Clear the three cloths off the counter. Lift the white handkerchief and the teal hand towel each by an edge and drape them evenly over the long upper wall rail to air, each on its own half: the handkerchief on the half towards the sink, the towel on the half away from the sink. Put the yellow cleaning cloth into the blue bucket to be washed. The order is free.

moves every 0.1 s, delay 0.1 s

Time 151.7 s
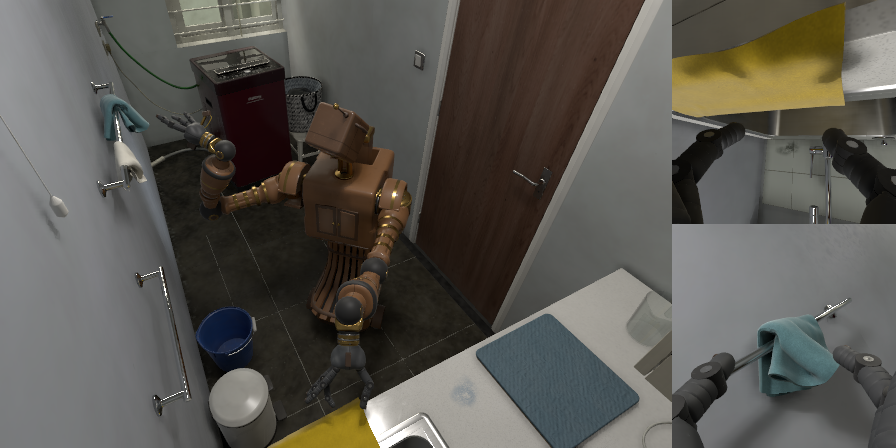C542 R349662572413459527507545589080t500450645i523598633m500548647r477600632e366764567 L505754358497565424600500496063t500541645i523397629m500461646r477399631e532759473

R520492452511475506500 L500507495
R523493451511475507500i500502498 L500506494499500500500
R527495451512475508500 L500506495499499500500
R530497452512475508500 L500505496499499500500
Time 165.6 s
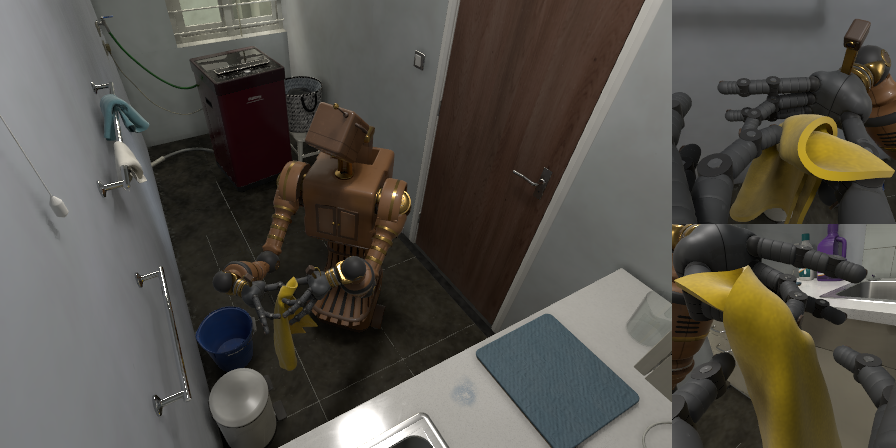C542 R456757438591500459459500409080t500450645i523600631m500548647r477600632e425806528 L459748437408534479477500597001t500511645i523422645m500493647r477422645e525801492

Rm500495500r500503497
Rm500495500
Rm500495500
Rt500502500m500495500
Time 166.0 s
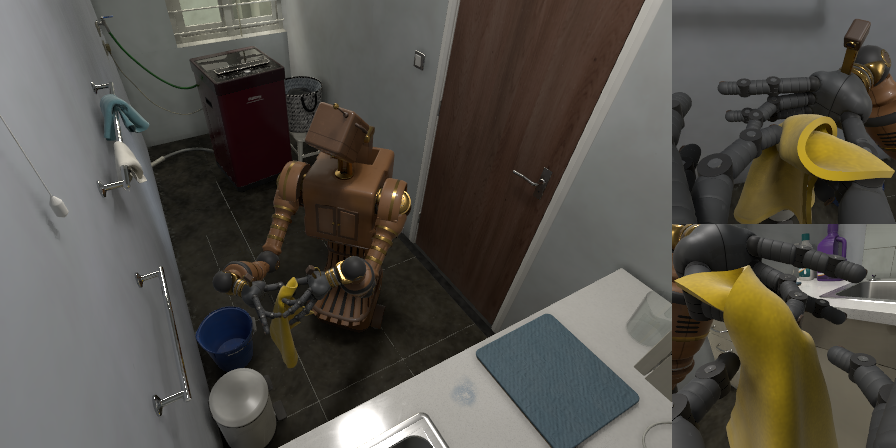C542 R456757438591500459459500409070t500455645i523600632m500542647r477599632e425806528 L459748437408534479477500597001t500511645i523422645m500493647r477422645e525801492

Rt500504500m500495500
Rm500495500
Rt500504500m500495500
Rt500505500m500495500
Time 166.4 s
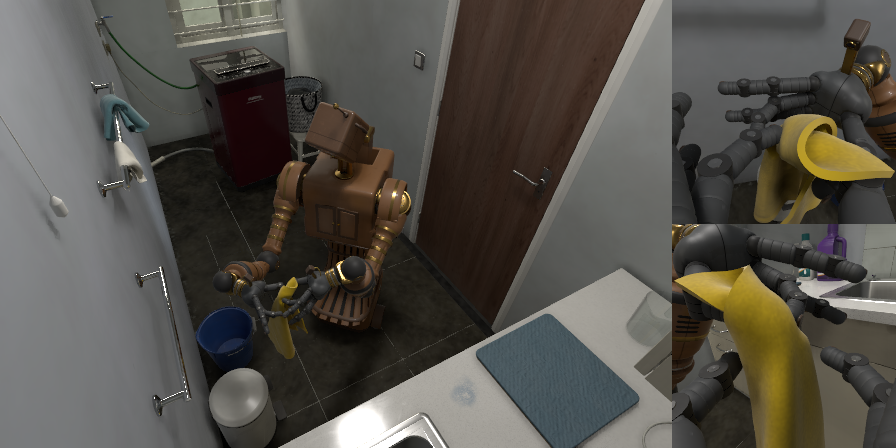C542 R456757438591500459459500409062t500458645i523600632m500537647r477599632e425806528 L459748437408534479477500597001t500511645i523422645m500493647r477422645e525801492

Rm500495500
Rt500505500m500495500
Rt500505500m500495500
Rt500505500m500494500
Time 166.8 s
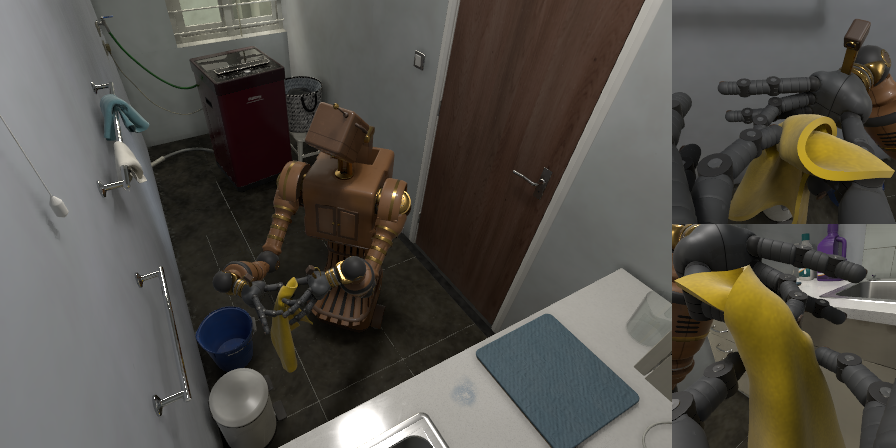C542 R456757438591500459459500409052t500462645i523600632m500531647r477599632e425806528 L459748437408534479477500597001t500511645i523422645m500493647r477422645e525801492

Rt500505500m500494500
Rt500506500m500494500
Rt500506500m500494500
Rt500506500m500494500
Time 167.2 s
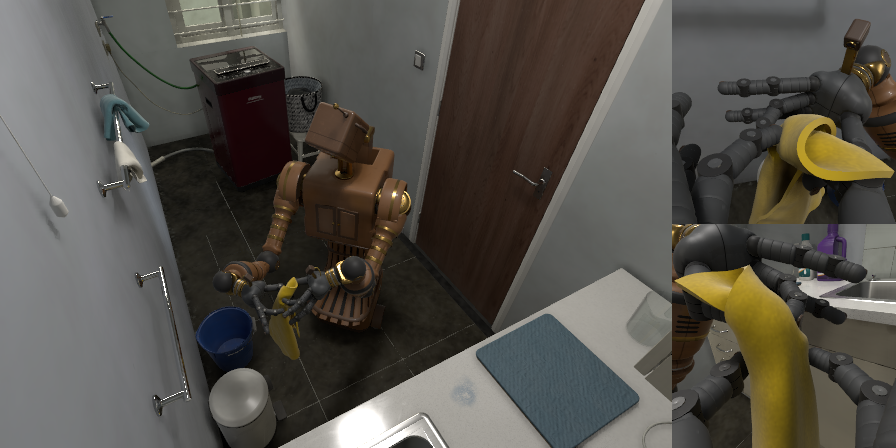C542 R456757438591500459459500409039t500468645i523600632m500525647r477599632e425806528 L459748437408534479477500597001t500511645i523422645m500493647r477422645e525801492

Rt500506500m500494500
Rt500506500m500494500
Rt500506500m500494500
Rt500506500m500494500
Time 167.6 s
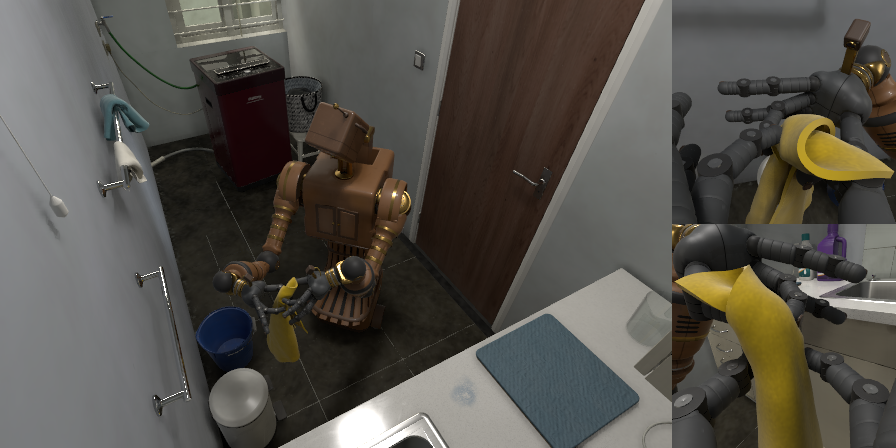C542 R456757438591500459459500409026t500474645i523600632m500518647r477599632e425806528 L459748437408534479477500597001t500511645i523422645m500493647r477422645e525801492

Rt500506500m500494500
Rt500506500m500494500
Rt500506500m500494500
Rt500506499m500494499
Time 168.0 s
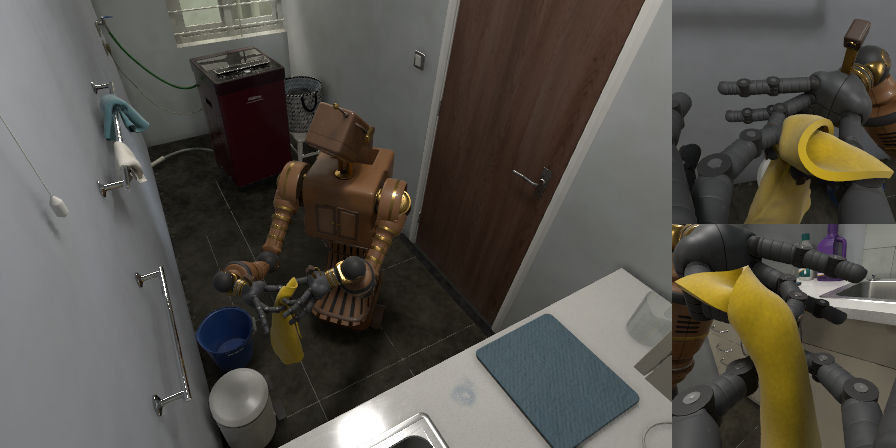C542 R456757438591500459459500409014t500480645i523600632m500511647r477599632e425806528 L459748437408534479477500597001t500511645i523422645m500493647r477422645e525801492

Rt500506499m500493499
Rt500506499m500493499
Rt500506500
Rt500504500m500495499
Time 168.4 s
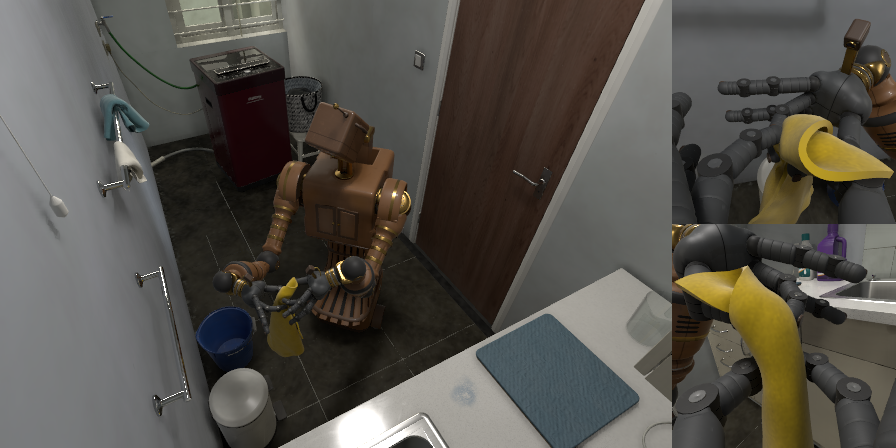C542 R456757438591500459459500409007t500484646i523600632m500508648r477599632e425806528 L459748437408534479477500597001t500511645i523422645m500493647r477422645e525801492

Rt500510496i500501499m500484493r500502498
Rt500519491i500498501m500471484r500499500
Rt500525487i500495504m500464476r500496503
Ri500494504m500465477r500495504
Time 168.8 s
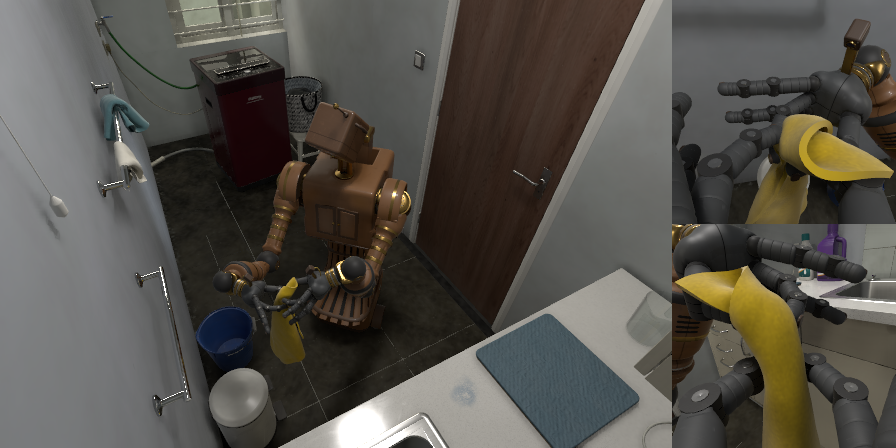C542 R456757438591500459459500409003t500485646i523597634m500506647r477596635e425806528 L459748437408534479477500597001t500511645i523422645m500493647r477422645e525801492

Ri500496503m500466478r500496503
Ri500497502r500498502
Rr500498501
Rr500498501
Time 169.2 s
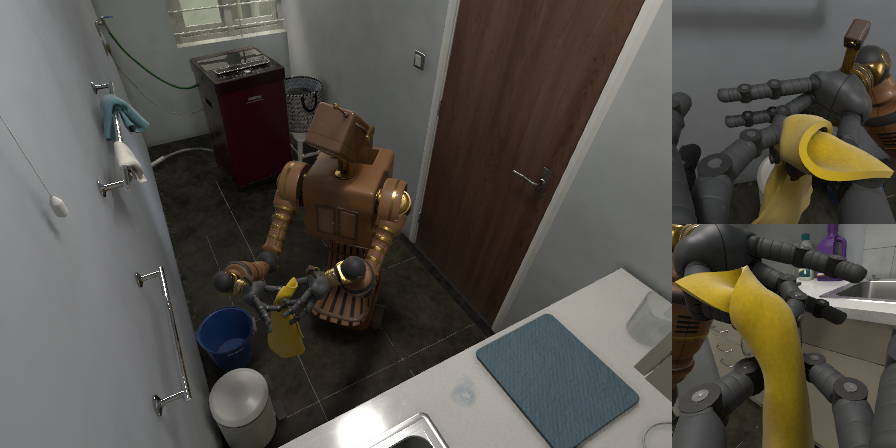C542 R456757438591500459459500409003t500485646i523588641m500506647r477591639e425806528 L459748437408534479477500597001t500511645i523422645m500493647r477422645e525801492

Ri500501499
hold
hold
hold
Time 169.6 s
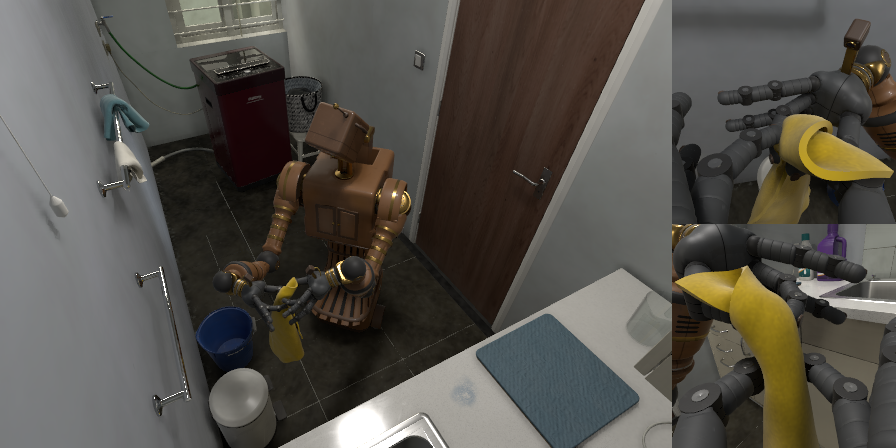C542 R456757438591500459459500409003t500485646i523585643m500506647r477585643e425806528 L459748437408534479477500597001t500511645i523422645m500493647r477422645e525801492

hold
hold
Lt500483491i500497499m500525485r500496498
Lt500504498i500487493m500500496r500486492
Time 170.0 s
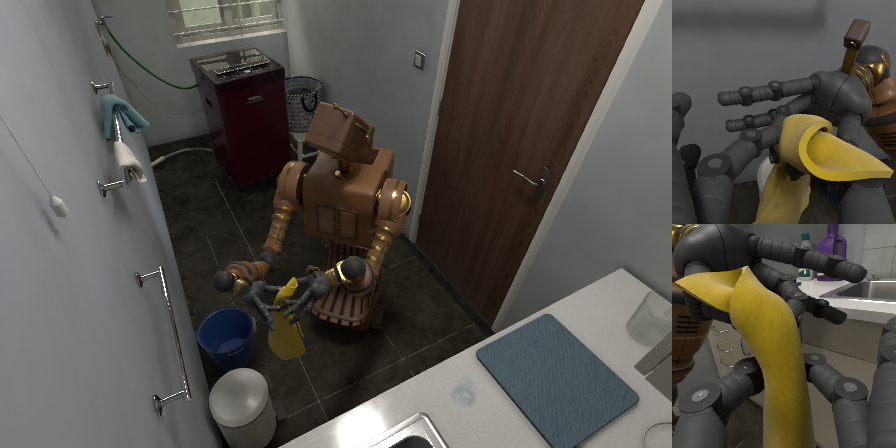C542 R456757438591500459459500409003t500485646i523584643m500506647r477585643e425806528 L459748437408534479477500597001t500511645i523422645m500493647r477422645e525801492

Lt500525500i500482489m500475500r500482490
Lt500525500i500483489m500469500r500481488
Lt500529500i500486489m500468501r500486490
Lt500516499m500484499
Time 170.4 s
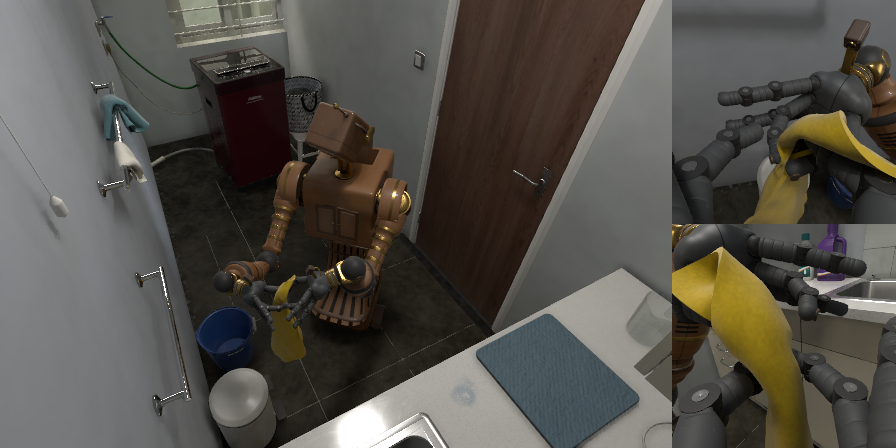C542 R456757438591500459459500409003t500485646i523584643m500506647r477585643e425806528 L459748437408534479477500597042t500529645i523404634m500470647r477403634e525801492

Lt500511499i500495496m500495499
Lt500507499
hold
hold
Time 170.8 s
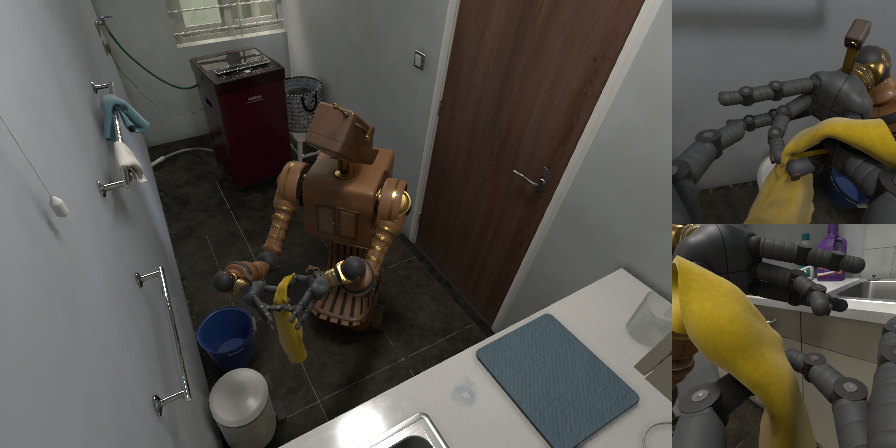C542 R456757438591500459459500409003t500485646i523584643m500506647r477585643e425806528 L459748437408534479477500597063t500541644i523397629m500461646r477398629e525801492

L505496502
L513491503t500503501
R498501500501500500500 L523485504t500502501
R493502500503501500500 L531480506
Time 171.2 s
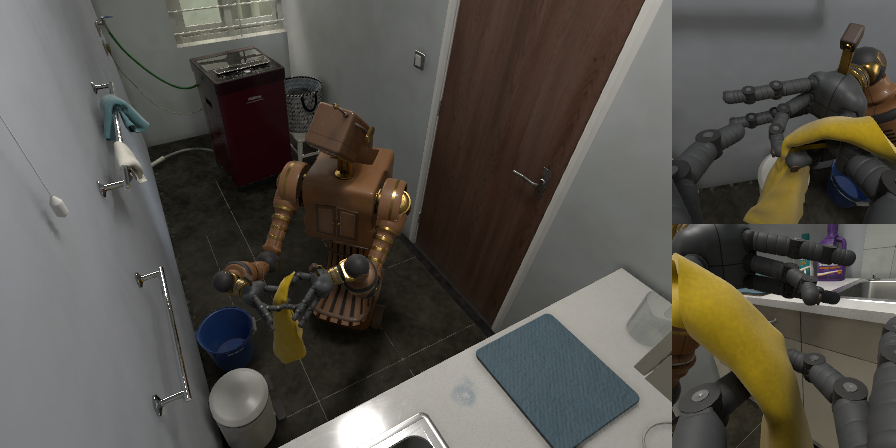C542 R455757438591500459459500409003t500485646i523584643m500506647r477585643e425806528 L463745438408534478477500597066t500544645i523397629m500461646r477398629e527801490

R485508501505503500500 L530482508t500497500
R478517504508505501500 L523486507
R470528509513507501500 L513492505t500497500
R463535512516508501500 Lt500498500
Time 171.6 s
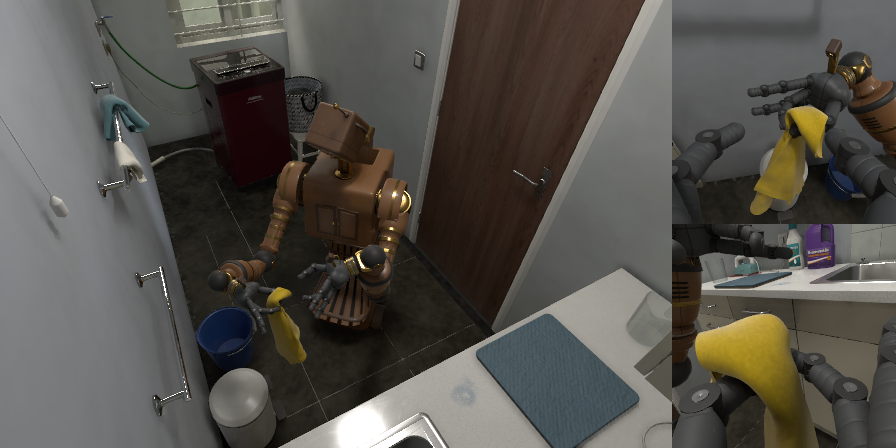C542 R447763439589505454454509412003t500485646i523584643m500506647r477585643e421808531 L475738441408534478477500597064t500542645i523397629m500461646r477398629e538798484

R460538515518509501500
R461539517519510501500
R462539520519510501500
R463538522519510501500
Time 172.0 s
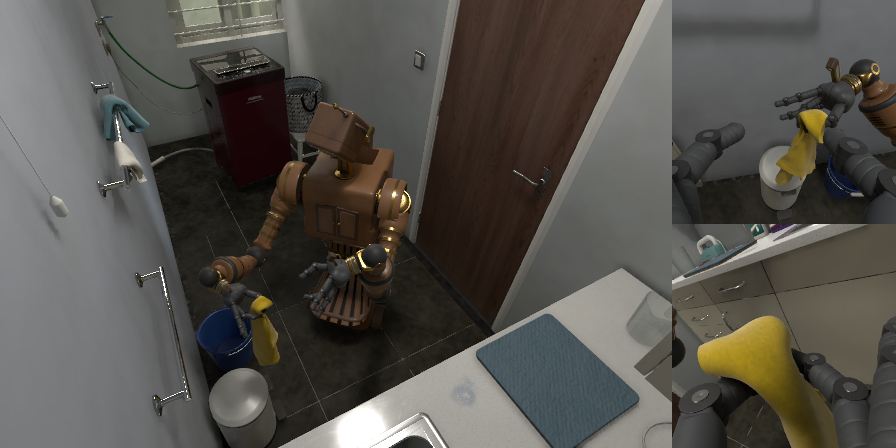C542 R430781446581521445441532425002t500486645i523584643m500506647r477585643e410814543 L475738441408534479477500597063t500541645i523397629m500461646r477398629e539798483

R464538524519511501500t500523488
R465538526520511501500
R467537528520512502500
R468537530520512502500
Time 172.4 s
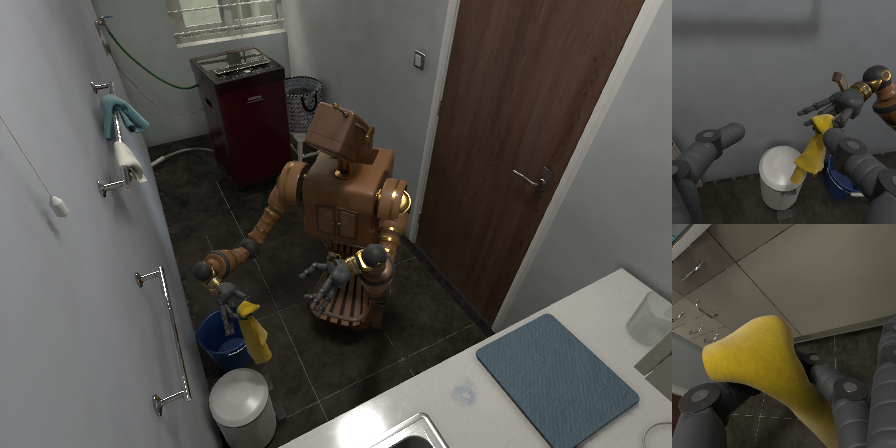C542 R413799457571539441430550449002t500486645i523584643m500506647r477585643e399817559 L475738441408534479477500597063t500541645i523397629m500461646r477398629e539798483

R469536532520512502500
R470535533520513502500
R471535535520514502500
R472535537520514503500
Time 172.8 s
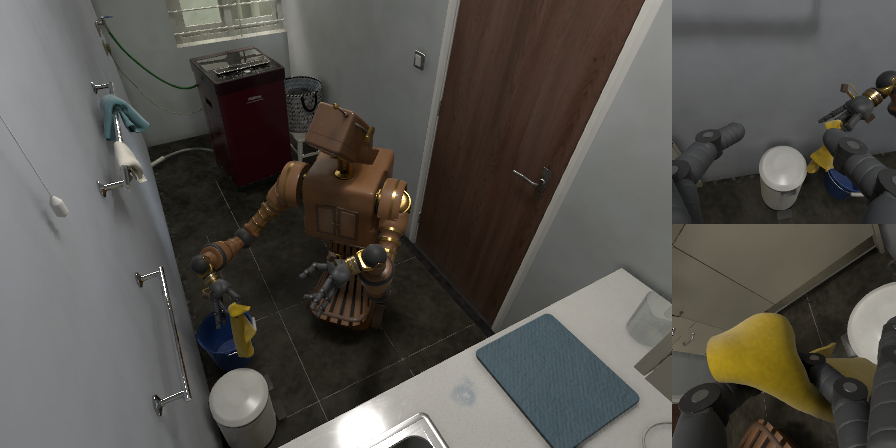C542 R399815471557559443421558482002t500486645i523584643m500506647r477585643e390817576 L475738441408534479477500597063t500541645i523397629m500461646r477398629e539798483

R474533538520514503500
R474532538520514504500
R482522527514510503500
R494508511
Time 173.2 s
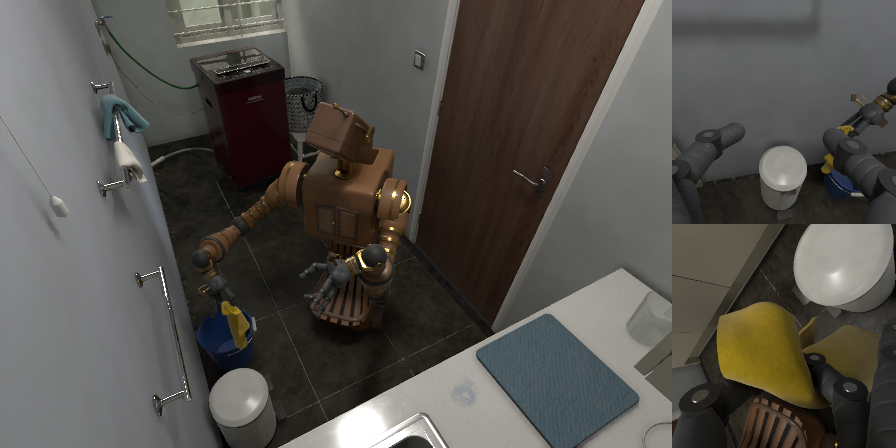C542 R387831488542577453418555516002t500487645i523584643m500506647r477585643e383813593 L475738441408534479477500597063t500541645i523397629m500461646r477398629e539798483

R500501501
hold
R500499500
R496504507503503501500
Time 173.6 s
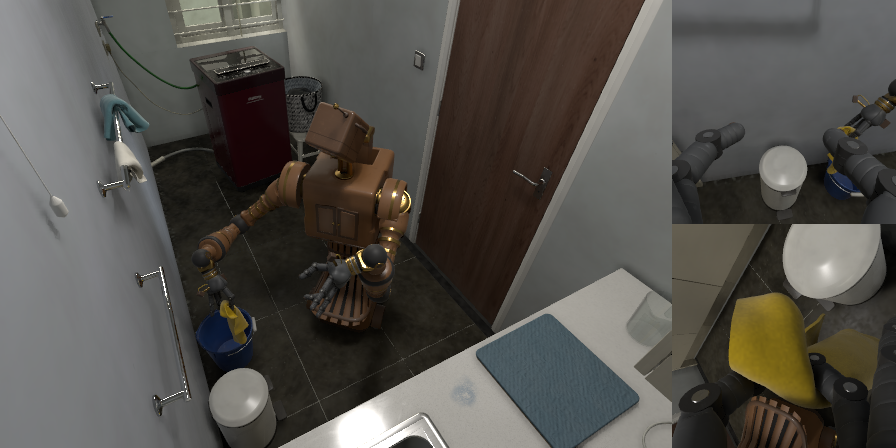C542 R386832489541578454418554518002t500487645i523584643m500506647r477585643e383812595 L475738441408534479477500597063t500541645i523397629m500461646r477398629e539798483

R487517524511509503500
R479528537517514506500
R476531542518516507500
R476531543517516508500
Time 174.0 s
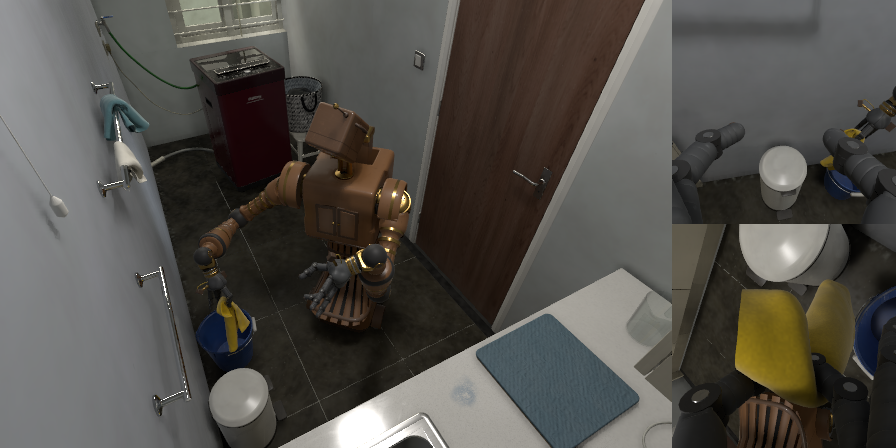C542 R379841501529588463419544540001t500487644i523584643m500506648r477585643e380809602 L475738441408534479477500597063t500541645i523397629m500461646r477398629e539798483

R475530542516516510500m500466477
R472528540514516513500
R467527537512514517500
R465527529508511518500
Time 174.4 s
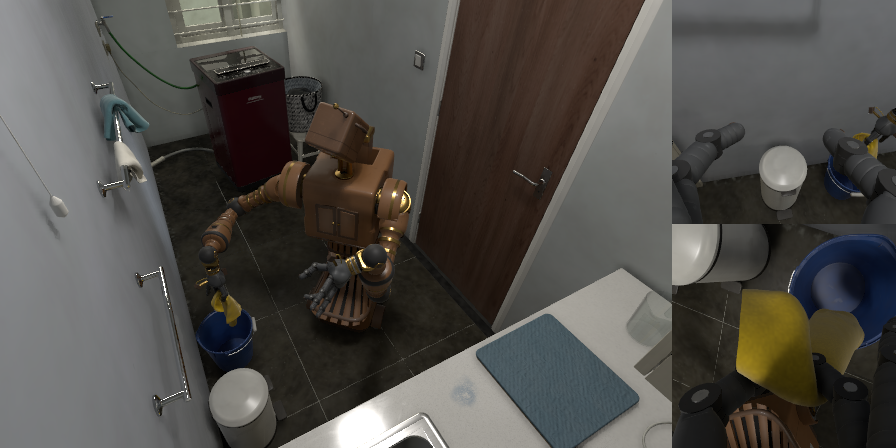C542 R367854519506598480428518566001t500487644i523584643m500506648r477585643e377801615 L475738441408534479477500597063t500541645i523397629m500461646r477398629e539798483

R468529515504507517500
R477536504501503512500 L500499500
R492548500
R503556500
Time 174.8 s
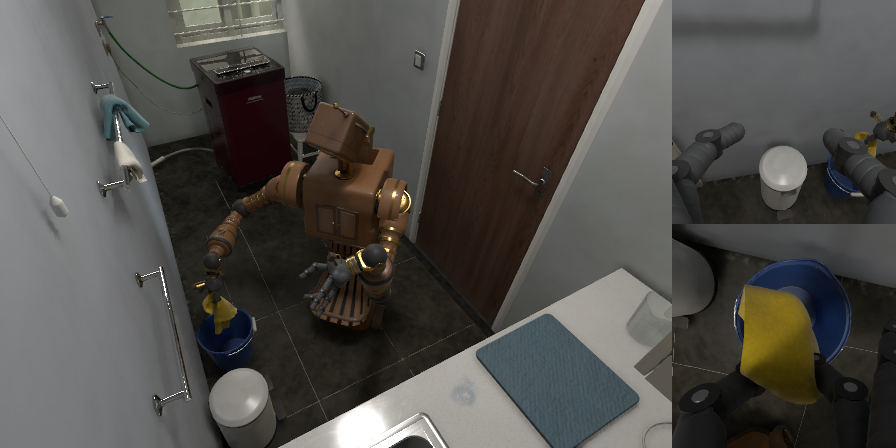C542 R354870525484598485432500573001t500488644i523584643m500506648r477585643e382807618 L475738441408534479477500597063t500541645i523397629m500461646r477398629e539798483

R505559501501499499500
R504560500
R502560499500500500500
R502559499
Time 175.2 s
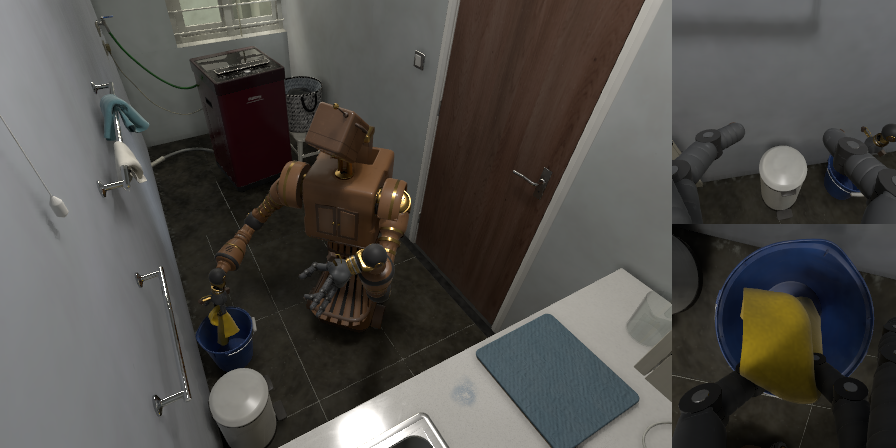C542 R355896526486598486432500573001t500488644i523584643m500506648r477585643e396822612 L475738441408534479477500597063t500541645i523397629m500461646r477398629e539798483

R503559499
R503558499
R503556498
R504550497
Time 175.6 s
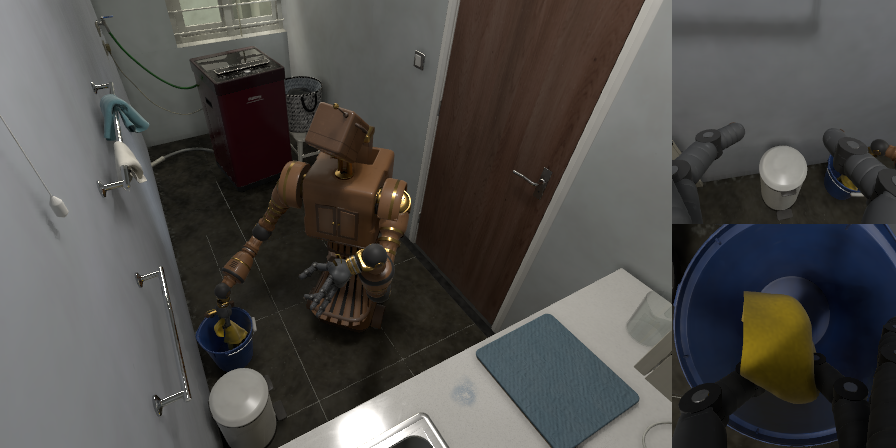C542 R356923526485598486432500573001t500488644i523584643m500506648r477585643e406831602 L475738441408534479477500597063t500541645i523397629m500461646r477398629e539798483

R502537498
R500524498
R499513499
R499506500
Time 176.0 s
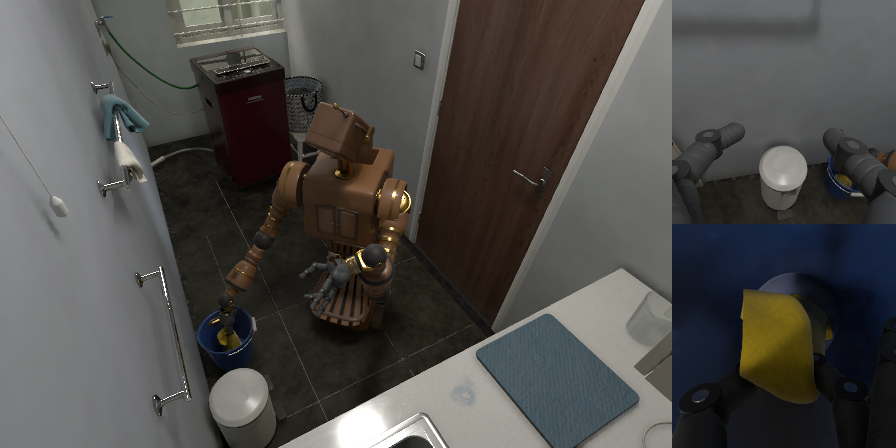C542 R356938526485598486432500573001t500488644i523584643m500506648r477585643e410833589 L475738441408534479477500597063t500541645i523397629m500461646r477398629e539798483

R500502499
hold
hold
hold
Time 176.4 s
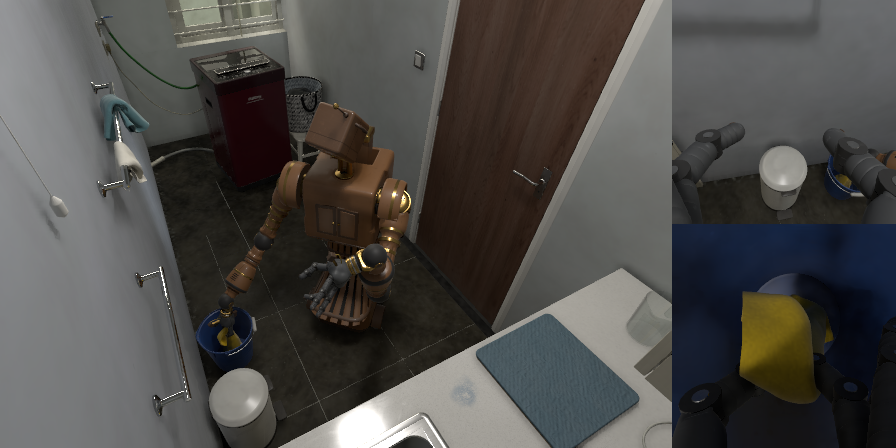C542 R356939525485598486432500573001t500488644i523584643m500506648r477585643e410832587 L475738441408534479477500597063t500541645i523397629m500461646r477398629e539798483

hold
Rt500516492i500503498m500471481r500503498
Rt500498499i500512492m500495494r500511493
Rt500476501i500517487m500525499r500517488
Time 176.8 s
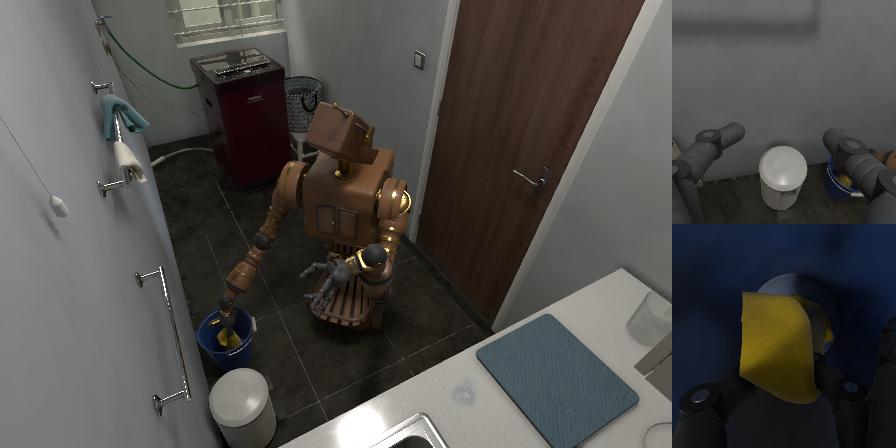C542 R356939525485598486432500573002t500488644i523584643m500507648r477585643e410832587 L475738441408534479477500597063t500541645i523397629m500461646r477398629e539798483

Rt500474502i500515489m500536499r500515489
Rt500467500i500508493m500538499r500509493
Rt500480499i500505496m500521499
Rt500490499i500505495m500507499r500504496
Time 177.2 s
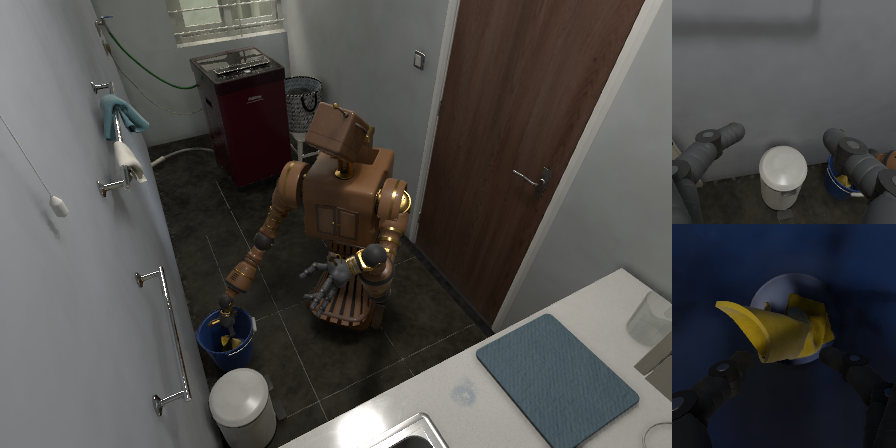C542 R356939525485598486432500573062t500461645i523598633m500541647r477599632e410832587 L475738441408534479477500597063t500541645i523397629m500461646r477398629e539798483

hold
R500497500r500503497
R500491500i500504496r500503498
R499487500i500504496
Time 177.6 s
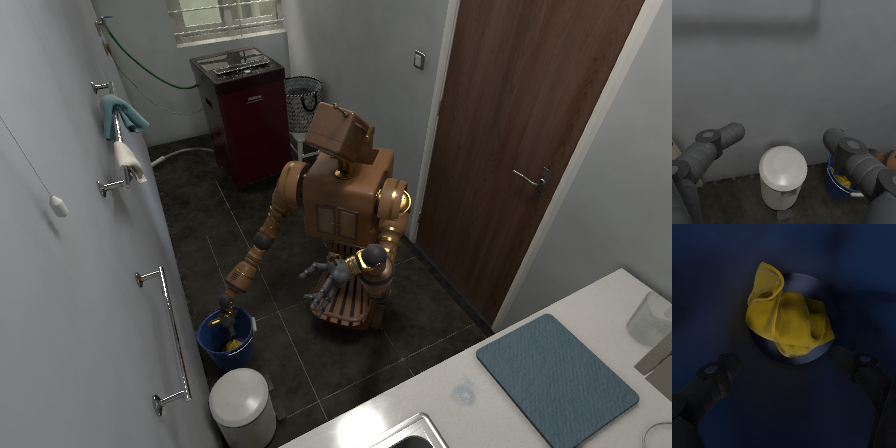C542 R356938525485598486432500573071t500456645i523599632m500544646r477599632e410832588 L475738441408534479477500597063t500541645i523397629m500461646r477398629e539798483

R499486500r500503497
R500479501
R500465500
R500455500
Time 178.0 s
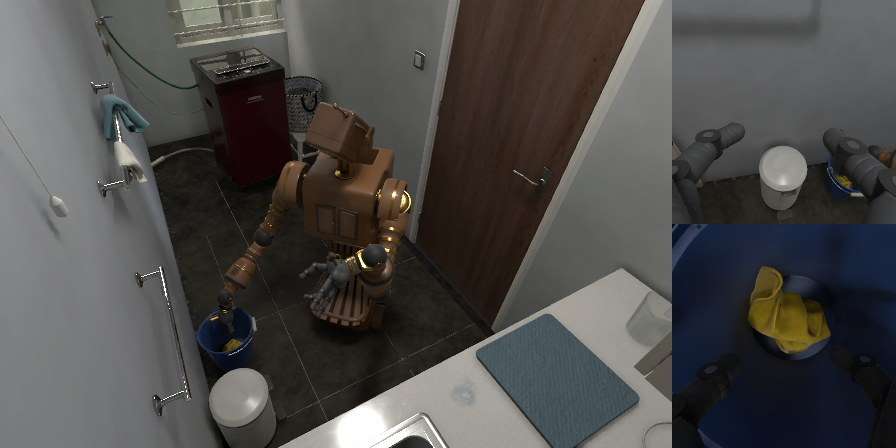C542 R356929526485598486432500573071t500456645i523599632m500544646r477602629e409832594 L475738441408534479477500597063t500541645i523397629m500461646r477398629e539798483

R500451500i500504496
R500450500
R499450500
R499450500i500504496
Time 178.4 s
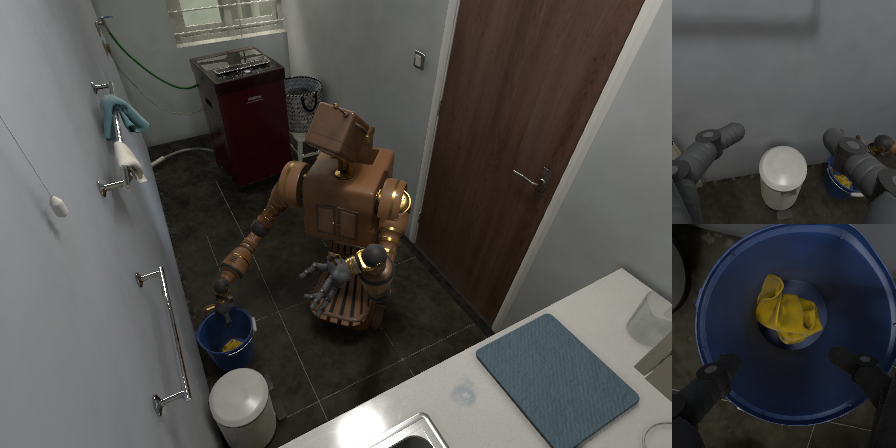C542 R356907526484598486432500573071t500456645i523599633m500544646r477603629e404829606 L475738441408534479477500597063t500541645i523397629m500461646r477398629e539798483

R500450500
R500462500
R500483500i500504496
hold
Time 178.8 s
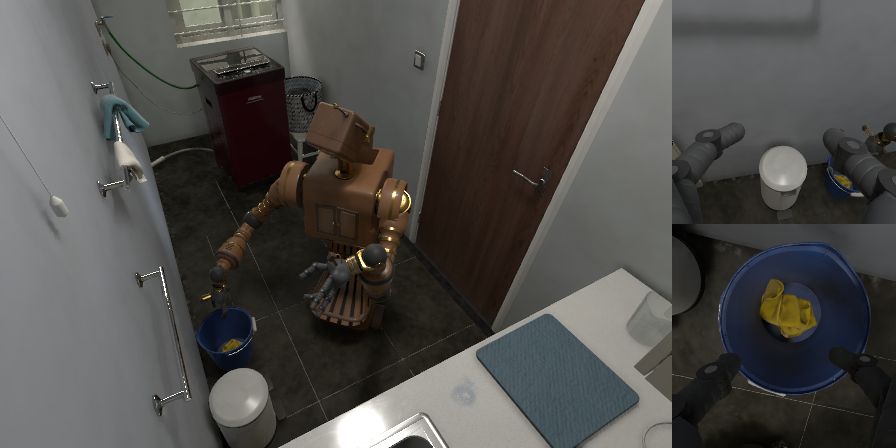C542 R356889526485598486432500573071t500456645i523598633m500544646r477603629e395821614 L475738441408534479477500597063t500541645i523397629m500461646r477398629e539798483

hold
hold
R500499500i500504496
hold
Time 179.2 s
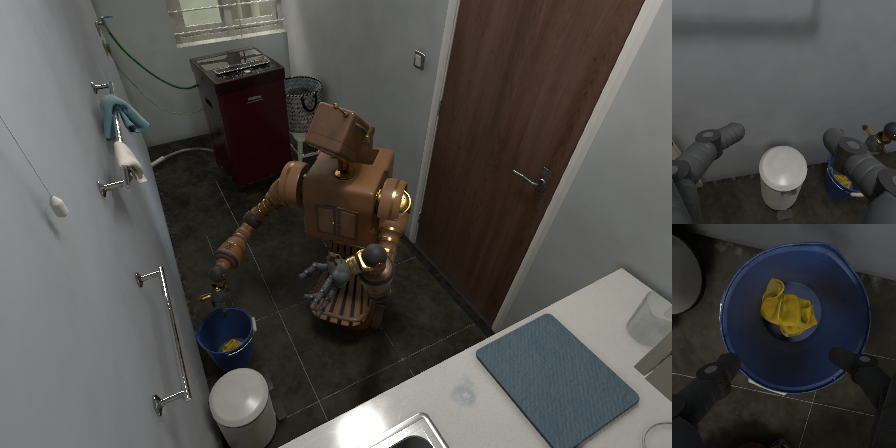C542 R356889526485598486432500573071t500456645i523598633m500544646r477603629e394821613 L475738441408534479477500597063t500541645i523397629m500461646r477398629e539798483

hold
hold
Ri500506494
hold
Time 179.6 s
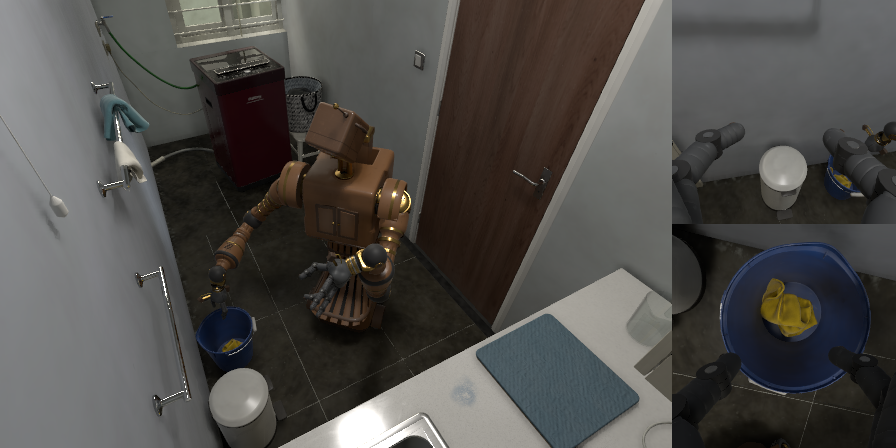C542 R356889526485598486432500573071t500456645i523598633m500544646r477603629e394821614 L475738441408534479477500597063t500541645i523397629m500461646r477398629e539798483

hold
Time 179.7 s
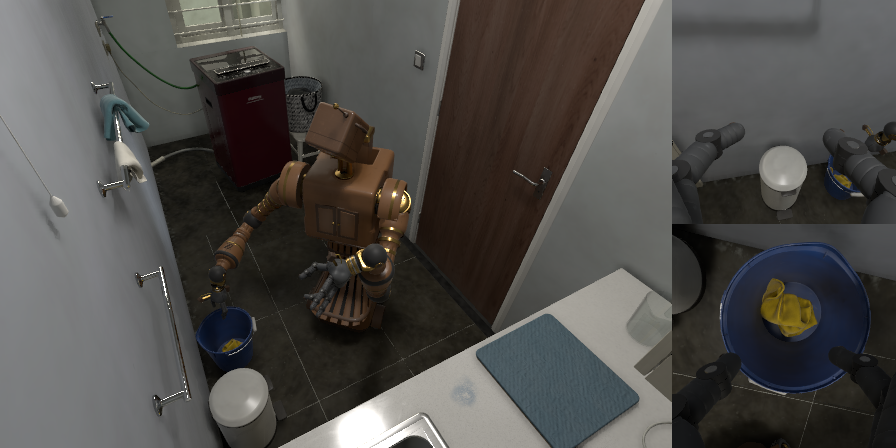C542 R356889526485598486432500573071t500456645i523598633m500544646r477603629e394821614 L475738441408534479477500597063t500541645i523397629m500461646r477398629e539798483

Ri500504496
hold
hold
hold
hold
Ri500504496
hold
hold
hold
Ri500504496
hold
hold
hold
Ri500504496
hold
Ri500506494
hold
hold
Ri500504496
done
